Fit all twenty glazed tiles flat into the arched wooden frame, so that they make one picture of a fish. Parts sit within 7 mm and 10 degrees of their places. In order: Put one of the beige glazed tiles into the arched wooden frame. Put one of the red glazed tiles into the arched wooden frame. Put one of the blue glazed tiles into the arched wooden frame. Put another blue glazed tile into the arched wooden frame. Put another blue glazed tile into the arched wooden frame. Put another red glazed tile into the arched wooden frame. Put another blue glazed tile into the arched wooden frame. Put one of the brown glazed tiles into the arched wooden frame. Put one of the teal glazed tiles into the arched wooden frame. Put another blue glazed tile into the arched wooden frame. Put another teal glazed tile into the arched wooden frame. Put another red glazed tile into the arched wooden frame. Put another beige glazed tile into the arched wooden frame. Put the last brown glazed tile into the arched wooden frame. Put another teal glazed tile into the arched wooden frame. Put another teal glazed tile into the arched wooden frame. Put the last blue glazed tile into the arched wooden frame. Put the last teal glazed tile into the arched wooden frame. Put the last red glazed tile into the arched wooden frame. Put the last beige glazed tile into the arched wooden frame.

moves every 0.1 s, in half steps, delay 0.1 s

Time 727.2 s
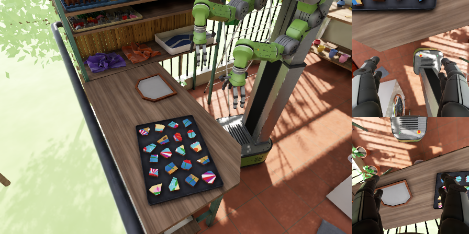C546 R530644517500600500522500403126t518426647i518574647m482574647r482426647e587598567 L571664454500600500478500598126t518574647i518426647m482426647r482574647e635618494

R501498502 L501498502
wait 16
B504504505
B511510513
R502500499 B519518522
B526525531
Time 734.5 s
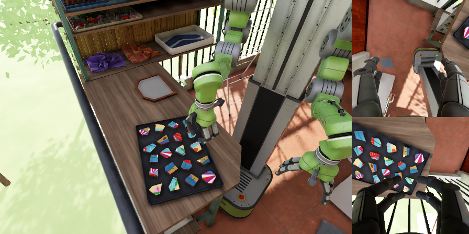C546 R523644374500600499560500420027t518475640i518519637m482519637r482481637e552601444 L607659335500600500426500567126t518574647i518426647m482426647r482574647e636617403

Rt500491497i500515500m500515500r500485500
R499500503t500494501i500511504m500511504r500489504 L497502499
R495500507500502500500t500495503 L490508489
R485498519500508500500e497510508 L482514482e494502488
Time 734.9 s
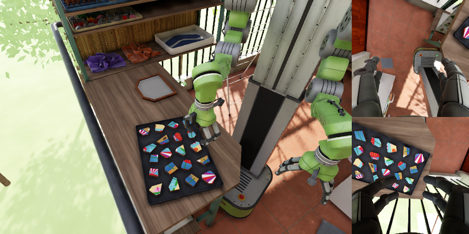C546 R523644374500600499560499420056t518464638i518536638m482536638r482464638e552601444 L606659335500600500426500567126t518574647i518426647m482426647r482574647e636617403

R466498540500518500500e496512518 L478516480
R446500561500526500500 L478516480
R429498581501534502500 L481514480
R423498591500538500500t500498500 L483512484
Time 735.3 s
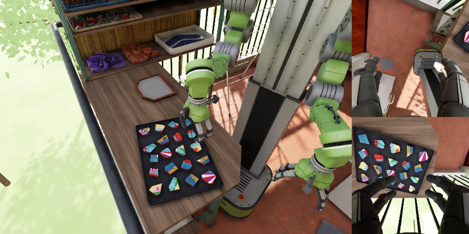C546 R516644381500600499551499414063t518462641i518540641m482540641r482460641e551602447 L602662331500600500426500567126t518574647i518426647m482426647r482574647e634617398

R422498598500540500500 L488510490
R425500601503540501500 L493506495
R429500603503542501500
R433500606503542501500 L500500500
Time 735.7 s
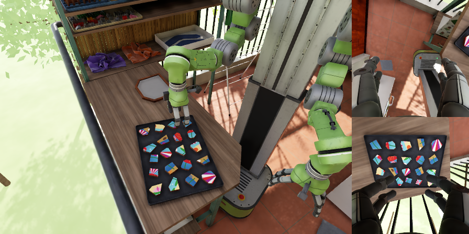C546 R498644403500600499522499402064t518460641i518540641m482540641r482460641e550604456 L600665328500600500426500567126t518574647i518426647m482426647r482574647e632618395

R438498608501540502500
R445500609501538502500
R451504603503536501500e500500513 Le499508498
R460512594502534499500
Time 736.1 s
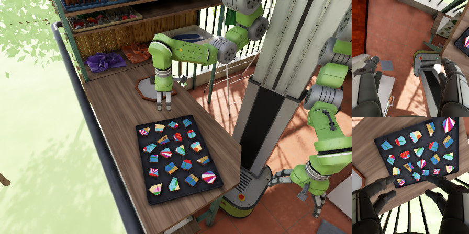C546 R486644424500600499494499400064t518460641i518540641m482540641r482460641e550604461 L600665328500600500426500567126t518574647i518426647m482426647r482574647e632619395

R468516579502528499500
R475520562501522502500
R482524545501514502500
R490522530501510502500
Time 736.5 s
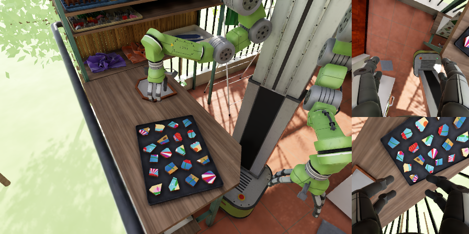C546 R480647438500600499477499403064t518460641i518540641m482540641r482460641e549606463 L600665328500600500426500567126t518574647i518426647m482426647r482574647e632620395

R497516515
R499508507
hold
hold
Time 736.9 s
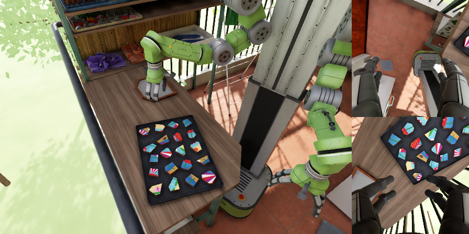C546 R478651442500600499472499404064t518460641i518540641m482540641r482460641e549608464 L599665328500600500426500567126t518574647i518426647m482426647r482574647e632620395

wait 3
L503498501
hold
R504498503
hold
hold
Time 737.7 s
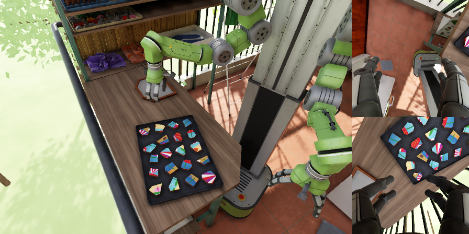C546 R478651442500600500473500404064t518460641i518540641m482540641r482460641e549608464 L600665328500600500426500567126t518574647i518426647m482426647r482574647e632619395

Re500498500 Le499500503
R502504499 L501504502
R502514499e500514500 L501514502e498516501
R501528502e497532499 L503526501e500530500
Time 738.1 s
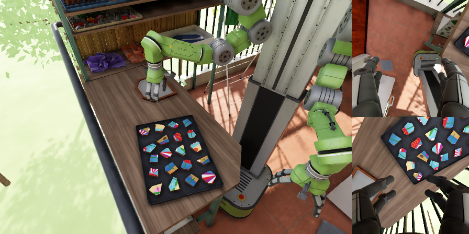C546 R478652442500600500472500404064t518460641i518540641m482540641r482460641e550609464 L600665328500600500426500567126t518574647i518426647m482426647r482574647e632620395

R501540502e497544499 L503538501e500544500
R501550502e497552499 L501550502e500552500
R503560501e500556500 L501558502e500556500
R503560501e500556500 L503560501e501554502
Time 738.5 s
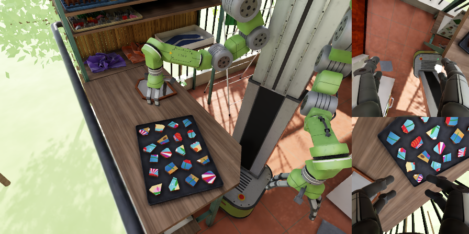C546 R478661442500600500473500404064t518460641i518540641m482540641r482460641e549620464 L600674328500600500426500567126t518574647i518426647m482426647r482574647e632631395

R503554501e500552500 L503554501e501552502
R503550501e500550500 L503552501e500550500
R504546503e500548500 L501546502e500548500
R501544502e497548499 L501544502e500548500
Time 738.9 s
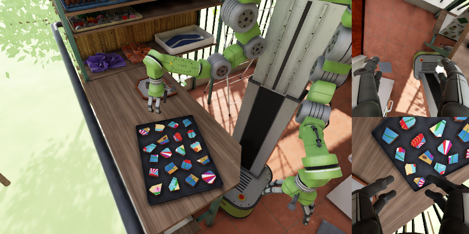C546 R478671442500600500473500404064t518460641i518540641m482540641r482460641e550628464 L600684328500600500426500567126t518574647i518426647m482426647r482574647e632638395

R501544502e497548499 L501544502e500548500
R501546502e497548499 L503548501e500548500
R503548501e500546500 L503548501e500548500
R503546501e499546498 L501546502e500546500
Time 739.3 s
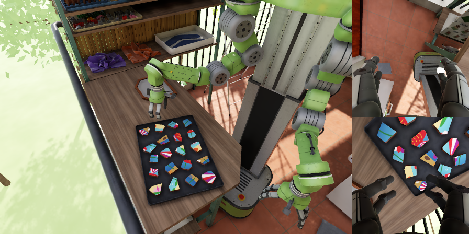C546 R478682442500600500472500404064t518460641i518540641m482540641r482460641e550640464 L600695328500600500426500567126t518574647i518426647m482426647r482574647e632651395

R503544501e497544499 L501544502e500546500
R501538502e497542499 L501538502e499542498
R501528502e497534499 L503528501e499536498
R501514502e497520499 L503514501e499522498
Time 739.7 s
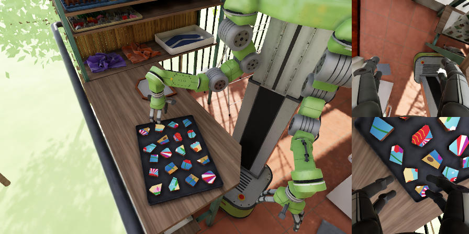C546 R478691442500600500473500404064t518460641i518540641m482540641r482460641e549648464 L600704328500600500426500567126t518574647i518426647m482426647r482574647e632659395

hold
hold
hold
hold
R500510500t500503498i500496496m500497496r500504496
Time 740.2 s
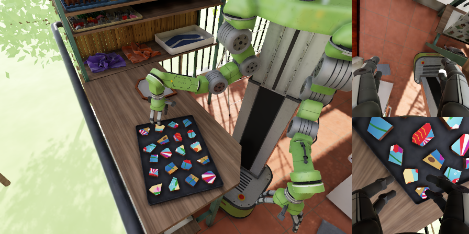C546 R478692442500600500473499404064t518460641i518540641m482540641r482460641e549649464 L600705328500600500426500567126t518574647i518426647m482426647r482574647e632660395

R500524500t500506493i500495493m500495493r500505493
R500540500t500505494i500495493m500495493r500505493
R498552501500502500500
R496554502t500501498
